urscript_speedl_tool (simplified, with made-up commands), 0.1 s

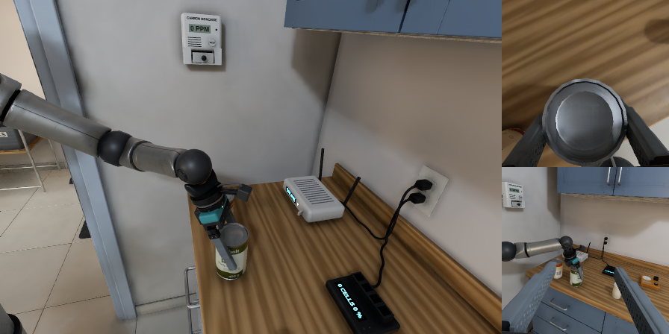R -356 151 74, 74 7 67, 67 0 -74, 80. L -7 455 418, 39 92 -5, -13 0 -99, 73. Camera 516, 3 48 87, 100 -7 0

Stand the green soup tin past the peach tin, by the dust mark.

right: speedl(in_tool([0.000, 0.000, 0.000, 0.00, 0.00, 0.00]), a=5)
right: rq_move(0)
left: speedl(in_tool([-0.003, 0.005, 0.017, 0.02, 0.01, 0.01]), a=5)
left: rq_move(0)
